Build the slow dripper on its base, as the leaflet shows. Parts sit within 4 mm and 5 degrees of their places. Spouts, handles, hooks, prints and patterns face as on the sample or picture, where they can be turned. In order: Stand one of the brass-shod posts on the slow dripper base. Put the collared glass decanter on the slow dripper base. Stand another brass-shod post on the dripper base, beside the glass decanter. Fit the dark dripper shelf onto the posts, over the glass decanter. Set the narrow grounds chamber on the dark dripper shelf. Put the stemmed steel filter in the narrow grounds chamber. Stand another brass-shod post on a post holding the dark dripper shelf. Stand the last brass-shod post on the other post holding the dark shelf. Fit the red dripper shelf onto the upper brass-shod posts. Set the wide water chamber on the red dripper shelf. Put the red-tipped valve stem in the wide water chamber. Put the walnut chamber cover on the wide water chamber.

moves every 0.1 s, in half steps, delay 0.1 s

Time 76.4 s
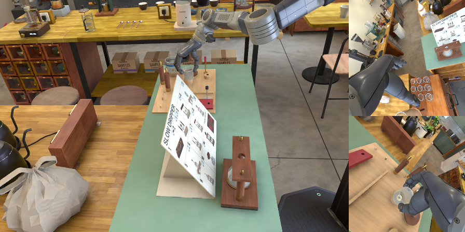C537 R502653537500600499400500492043t515516625i524575625m506575625r490540566l478539560e563588477 L595566345500600500597500523096t515512623i521394624m504394625r487393622l472396602e677563328

Rt501518497i499492499m500492498
Rt501516497i499492498r500500497l501500497
Rt501517497i499490498m500490498r500500497
Rr500500497l501501498
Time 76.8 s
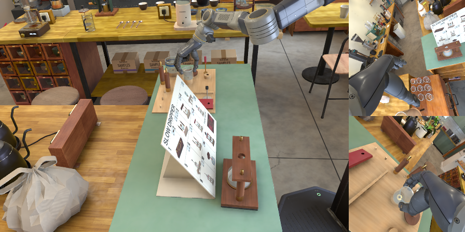C537 R502654537500600499400500492040t515519624i524574625m506574625r490540562l479539556e563588477 L595566345500600500597500523096t515512623i521394624m504394625r487393622l472396602e677563328

Rm500491498r500500497l500500498
hold
Rr500501497l500500498
R501496501
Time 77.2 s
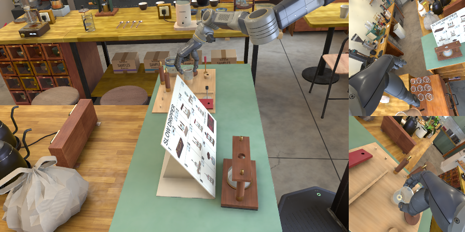C537 R502654537500600499400500492040t515519624i524574625m506574625r491540559l479539554e563588477 L595566345500600500597500523096t515512623i521394624m504394625r487393622l472396602e677563328

R501484501e497488497
R501470501r499501499l500501499e496480493
R501454499e496476490
R503442494e498472486
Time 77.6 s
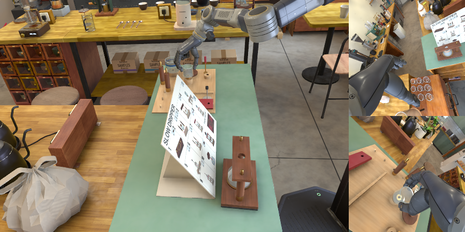C537 R502648537499600499400499493040t515519624i524574625m506574625r490541557l479540552e562584476 L595566345500600500597500523096t515512623i521394624m504394625r487393622l472396602e677563328

R508438476500498500500r500501499l500501499e504470472
R511442454e513472455
R515448428500496500500e526478437
R521454411500494500500e538480426
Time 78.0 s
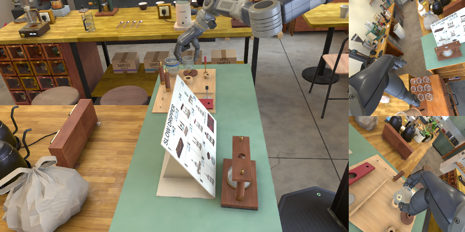C537 R504635527499600500400499491040t515519624i524574625m506574625r490542556l478541551e565578466 L595566345500600500597500523096t515512623i521394624m504394625r487393622l472396602e677563328

R523462404500492500500e545480425
R523470402500492500500e552482427
R523474402500492500500e559484428
R523478402499494499500e561492437
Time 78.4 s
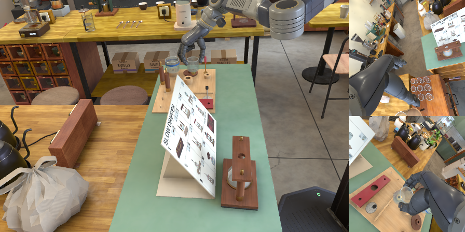C537 R509628505499600500401499485040t515519624i524574625m506574625r490542556l478541551e577574450 L595566345500600500597500523096t515512623i521394624m504394625r487393622l472396602e677563328

R523480402499494499500e565490441
R521482400500492500500e568490447
R521484400500492500500e571492453
R523486402499494499500e572490457
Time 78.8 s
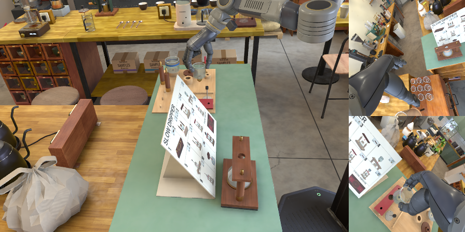C537 R513624483499600500402499480040t515519624i524574625m506574625r490542556l478541551e592573437 L595566345500600500597500523096t515512623i521394624m504394625r487393622l472396602e677563328

R523488402499494499500e572492462
R521488400500492500500e572494468
R523486399500492500500e567490475
R523488399500492500500e566492479
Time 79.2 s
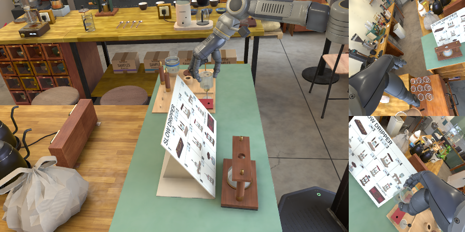C537 R518622460500600500403500475040t515519624i524574625m506574625r490542556l478541551e608571430 L595566345500600500597500523096t515512623i521394624m504394625r487393622l472396602e677563328

R524490400500492500500e564496483
R523490399500492500500e556498489
R521490400499494499500e550498492
R521490400499494501500e547498494
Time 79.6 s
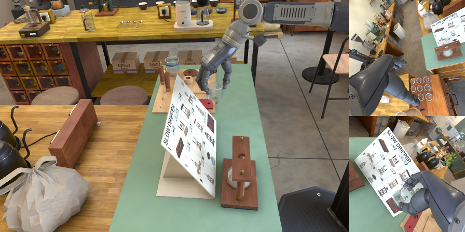C537 R523620438500600500405500470040t515519624i524574625m506574625r490542556l478541551e620570428 L595566345500600500597500523096t515512623i521394624m504394625r487393622l472396602e677563328

R524492400499492501500e538500497
R524494400500492500500e531500498
R521496400500494500500e524504499
R523494399500494500500e517508500
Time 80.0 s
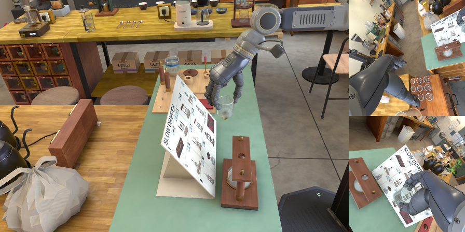C537 R527619415500600500406500465040t515519624i524574625m506574625r490542556l478541551e628570427 L595566345500600500597500523096t515512623i521394624m504394625r487393622l472396602e677563328

R523498402500492500500e508506500
R523504404497492500500e503504500
R519508419497494500500
R516514438
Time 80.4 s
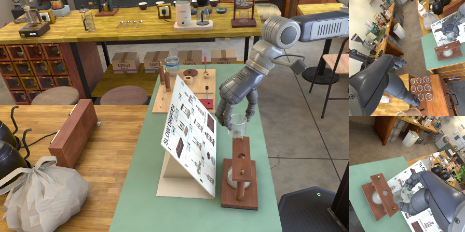C537 R532620394500600500408500460040t515519624i524574625m506574625r490542556l478541551e629572427 L595566345500600500597500523096t515512623i521394624m504394625r487393622l472396602e677562328

R509518466500498500500
R505516487
R501510499
hold
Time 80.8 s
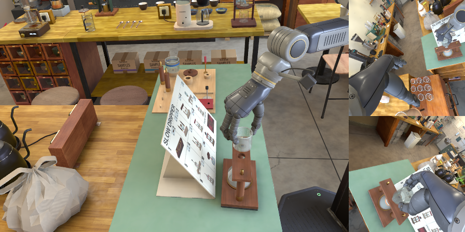C537 R533623388500600500409500459040t515519624i524574625m506574625r490542556l478541551e629574427 L595566345500600500597500523096t515512623i521394624m504394625r487393622l472396602e677562328

R503500503
hold
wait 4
R500498506t500517497r500501500l500501500
hold
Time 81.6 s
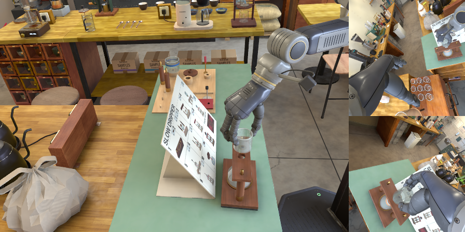C537 R533624388500600500409500459040t515519624i524574625m506574625r490542556l478541551e629575428 L595566345500600500597500523096t515512623i521394624m504394625r487393622l472396602e677562328

hold
hold
R503500503501500501500
R504504502503500503500
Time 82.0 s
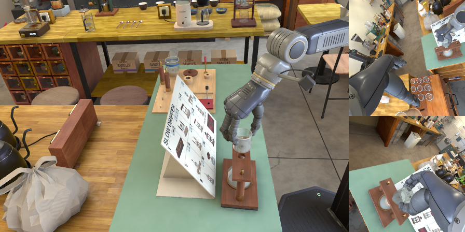C537 R532624389500600500409500459040t515518624i524573625m506574625r490543556l478542551e629575428 L595566345500600500597500523096t515512623i521394624m504394625r487393622l472396602e677562328

R504510502
R501512501
R500518503
R501522504
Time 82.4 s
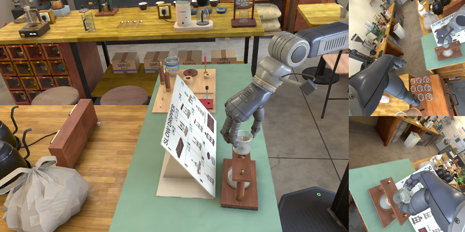C537 R533626388499600501409499459040t515518624i524573625m506574625r490543556l478542551e629577428 L595566345500600500597500523096t515512623i521394624m504394625r487393622l472396602e677562328

R501520504
R503518503e497502500
R501514504
R503510503
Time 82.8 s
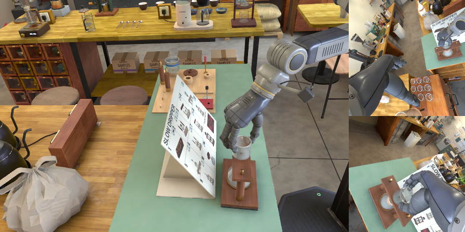C537 R533631388499600501409500459040t515518624i524573625m506574625r490543556l478542551e629578428 L595566345500600500597500523096t515512623i521394624m504394625r487393622l472396602e677563328

hold
hold
Rt501513498i499493499m500493498
R500500503t500504500i500498500m500498500
Rt500499500i500501500m500501500
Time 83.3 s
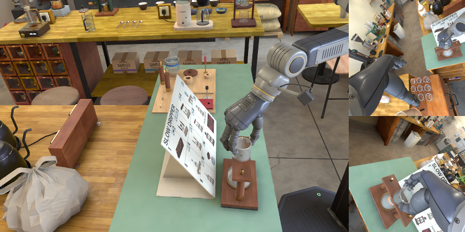C537 R533632388499600501409499459040t515518624i524574625m506574625r490543556l478542551e629579428 L595566345500600500597500523096t515512623i521394624m504394625r487393622l472396602e677562328

Rt500498500i500502500m500502500
Rt500497500i500503500m500503500
Rt500496500i500504500m500504500
R501498501t500493500i500508500m500508500r500499502l501498502
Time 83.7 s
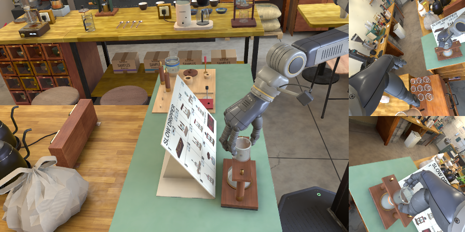C537 R532632388499600501409499459048t515514625i524577625m506577625r490543556l478542551e629579428 L595566345500600500597500523096t515512623i521394624m504394625r487393622l472396602e677562328

Rt500495500r500498506l500499503
Rr500498506l500499504
R503496503r500500502l500499503
R503484503r500500502l501498504
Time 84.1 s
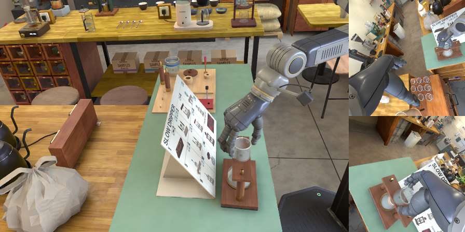C537 R532632388499600501409499459059t515509625i524584625m506584625r490541562l478540555e629579428 L595566345500600500597500523096t515512623i521394624m504394625r487393622l472396602e677562328

R503472506r500500502
R499468520l501499503
R498468535r500500502
R495474562r500500502l500500501
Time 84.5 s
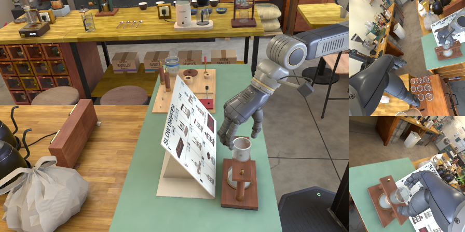C537 R532626392499600501409499459059t515509625i524584625m506584625r490541564l479538559e630576428 L595566345500600500597500523096t515512623i521394624m504394625r487393622l472396602e677562328

R493484586500502500500t500504500i500496500m500496500e506482497
R490492600t500512500i500488500m500488500r500500501
R490498606500502500500t500512500i500488500m500488500
R490504609t500511500i500488500m500488500e486498500
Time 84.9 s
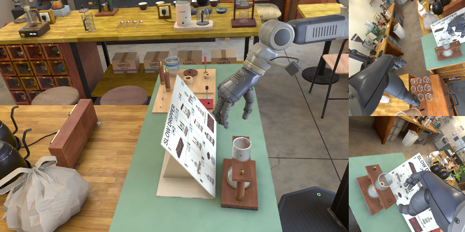C537 R530624412498600501408499460040t515519625i524573625m506574625r490540566l479539559e631574427 L595566345500600500597500523096t515512623i521394624m504394625r487393622l472396602e677562328

R490506609500502500500t500510500i500495500m500495500e480496499
R490508609t500503500i500495500m500495500e473502501
R490510609501502499500t500504500e462508503
R490512609t500504499i499497499m500497499e455508504
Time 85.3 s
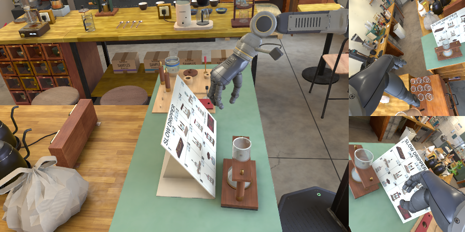C537 R527626435499600501408499462025t515526625i524566625m506566625r490540566l479539559e625574428 L595566345500600500597500523096t515512623i521394624m504394625r487393622l472396602e677562328

R491512607500502500500t500503500i500499500m500499500e449508507
R491514607t500501500e442510511
R491514607499502499500
R490516609499504499500
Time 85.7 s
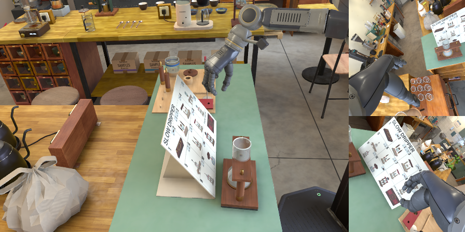C537 R525629458499600500407499463021t515529624i524565625m506565625r490540566l479539559e612576430 L595566345500600500597500523096t515512623i521394624m504394625r487393622l472396602e677563328

R488520607e427516525
R490522606500502500500e426518532
R491522604e424520539
R491526604500502500500e425524546
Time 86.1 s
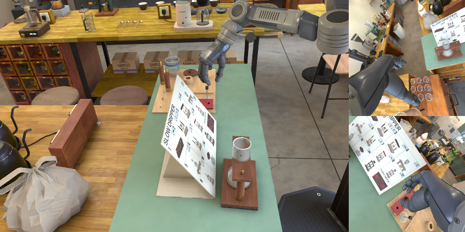C537 R522633478499600500407500464021t515529624i524565625m506565625r490540566l479539559e600579435 L595566345500600500597500523096t515512623i521394624m504394625r487393622l472396602e677563328

R491532602e429526550
R493538586500502500500e442526549
R494542566e459526541
R497536538e478520526
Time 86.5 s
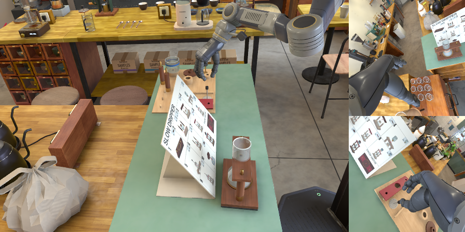C537 R520642499500600500406500466021t515529624i524565625m506565625r490540566l479539559e583586447 L595566345500600500597500523096t515512623i521394624m504394625r487393622l472396602e677563328

R502526517
R503516506
R501508501
R500504503
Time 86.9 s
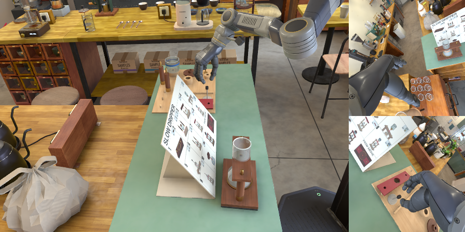C537 R520646501500600500406500466021t515529624i524565625m506565625r490540566l479539559e582588449 L595566345500600500597500523096t515512623i521394624m504394625r487393622l472396602e677563328

hold
hold
hold
hold
hold
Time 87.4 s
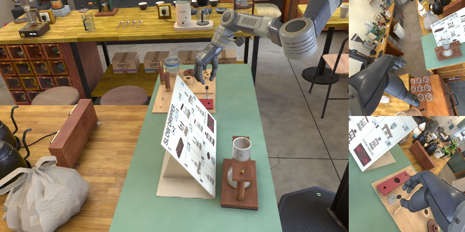C537 R520646502499600500406500466021t515529624i524565625m506565625r490540566l479539559e582588449 L595566345500600500597500523096t515512623i521394624m504394625r487393622l472396602e677563328

R503498500
R503500500
hold
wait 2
R501514504
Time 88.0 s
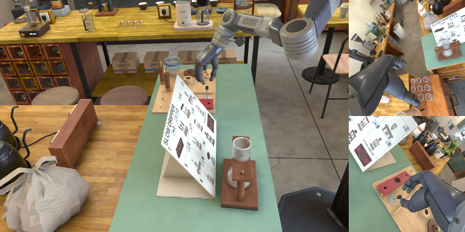C537 R520646501499600500406500466021t515529624i524565625m506565625r490540566l479539559e582588449 L595566345500600500597500523096t515512623i521394624m504394625r487393622l472396602e677563328

R501530504499502499500t500504500i500496500m500496500
R503538503t500505500i500495500m500495500
R501534501499500501500t500505500i500495500m500495500
R501520501t500505500i500495500m500495500
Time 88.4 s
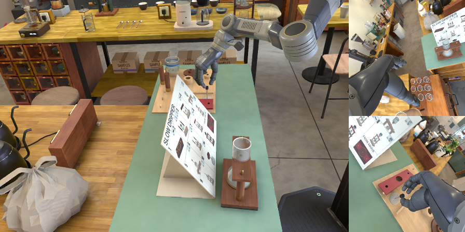C537 R520653501500600500406500466013t515533625i524561625m506561625r490540566l479539559e583592450 L595566345500600500597500523096t515512623i521394624m504394625r487393622l472396602e677563328

Rt500505500i500495500m500495500
Rt500505500i500494500m500494500
R503500503t500500499i500494500m500499500
Rt500503499i499498499m500498499
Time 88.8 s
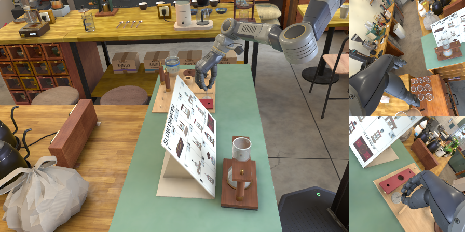C537 R520654501500600500406499466005t515536625i525556626m506556626r490540566l479539559e583593450 L595566345500600500597500523096t515512623i521394624m504394625r487393622l472396602e677563328

Rt501508498i499498499m500497498r500500499l500501499
Rt501509498i499499499r500500497l501501498
Rl501500497
Rt500506498i499497499r500500497l501500497
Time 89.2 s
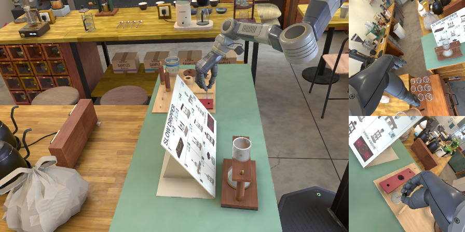C537 R520654501500600500406499466004t515537625i524556626m506557626r490541564l479539558e583593450 L595566345500600500597500523096t515512623i521394624m504394625r487393622l472396602e677563328

Rr500500497
hold
Rr500501498l500501499
R501496501e497492500
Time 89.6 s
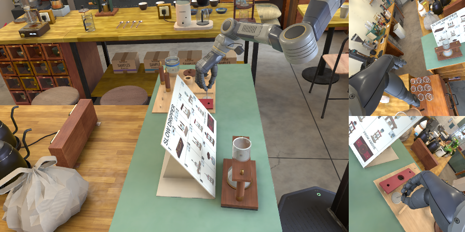C537 R520654501500600500406499466004t515537624i524556626m506557626r490541561l479540555e583593450 L595566345500600500597500523096t515512623i521394624m504394625r487393622l472396602e677563328

R501484501e496488498
R501468501e496484496
R502450493e499474487
R503436480e508468479
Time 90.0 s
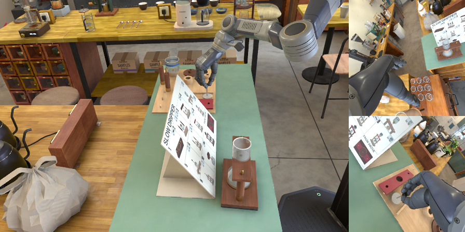C537 R520650501500600500406499466004t515537624i524556626m506557626r491541560l479540554e582591450 L595566345500600500597500523096t515512623i521394624m504394625r487393622l472396602e677563328

R507432452500496500500e527464464
R511434427500494500500e544462453
R512442411500494500500e558462448
R513448406500494500500e565468452
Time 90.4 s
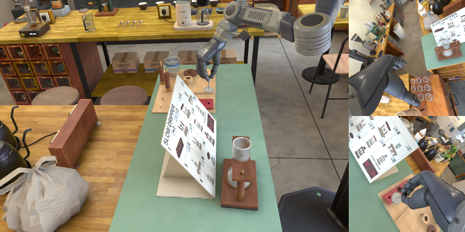C537 R522634486499600500407499463004t515537624i524556626m506557626r491541560l479540554e592581439 L595566345500600500597500523096t515512623i521394624m504394625r487393622l472396602e677563328

R513454403500494500500e566470459
R513460403499494499500e568472464
R513464400499494499500e570480470
R513466397500492500500e566478476
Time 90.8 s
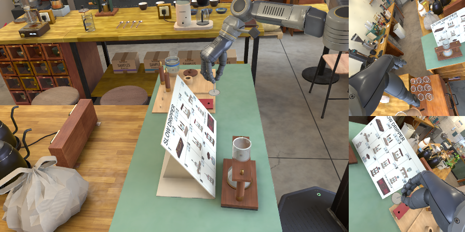C537 R524625463500600500409500459004t515537624i524556626m506557626r491541560l479540554e607575431 L595566345500600500597500523096t515512623i521394624m504394625r487393622l472396602e677563328

R514468399500492500500e566480479
R513468397499494501500e558484486
R513470397499494501500e551486490
R514472396500492500500e545488493
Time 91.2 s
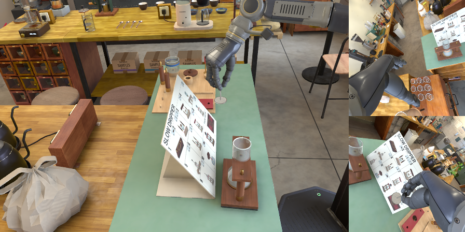C537 R527618440500600500411499454004t515537624i524556626m506557626r491541560l479540554e620571428 L595566345500600500597500523096t515512623i521394624m504394625r487393622l472396602e677563328

R513472397500492500500e537490495
R513472397500494500500e533490497
R514474396499494501500e526490498
R514476396497494500500e516494499
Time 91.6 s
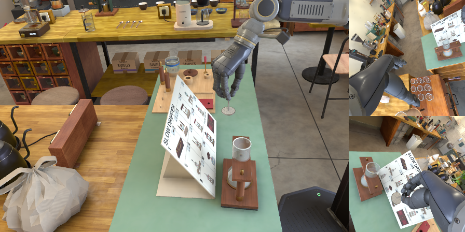C537 R530613417500600500414500450004t515537624i524556626m506557626r491541560l479540554e627569427 L595566345500600500597500523096t515512623i521394624m504394625r487393622l472396602e677563328

R513480397499492499500e506496500
R514484401500492500500e500498500
R512492414499494501500e497500500
R510500432e494502500
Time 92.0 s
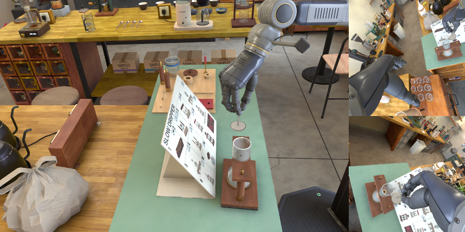C537 R532610395500600500416500445004t515537624i524556626m506557626r491541560l479540554e628568427 L595566345500600500597500523096t515512623i521394624m504394625r487393622l472396602e677563328

R505506462499498501500
R503512486
R501510499
R503506503
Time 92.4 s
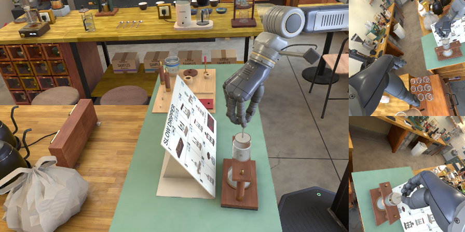C537 R533612389499600500417499444004t515537624i524556626m506557626r491541560l479540554e627570427 L595566345500600500597500523096t515512623i521394624m504394625r487393622l472396602e677562328

R503502503
hold
hold
hold
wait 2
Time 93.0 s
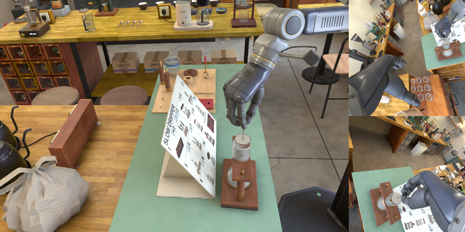C537 R533612389499600499417499444004t515537624i524556626m506557626r491541560l479540554e627570427 L595566345500600500597500523096t515512623i521394624m504394625r487393622l472396602e677562328

R503498506
hold
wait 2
R501502501
R501504501
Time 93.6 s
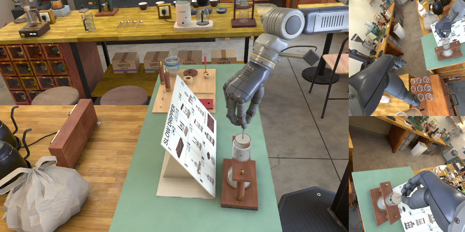C537 R533612389499600499417499444004t515537624i524556626m506557626r491541560l479540554e628570427 L595566345500600500597500523096t515512623i521394624m504394625r487393622l472396602e677562328

R501508501
R501514501
R503522503
R501530504
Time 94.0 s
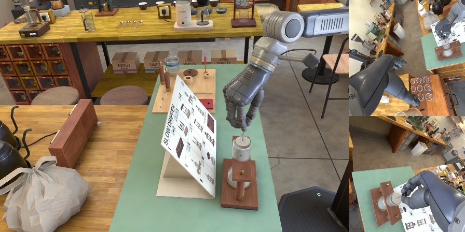C537 R533615389499600499417499444004t515537624i524556626m506557626r491541560l479540554e628572427 L595566345500600500597500523096t515512623i521394624m504394625r487393622l472396602e677562328

R503532503
R503528503
R503524503500500500500
R501522501e494502500
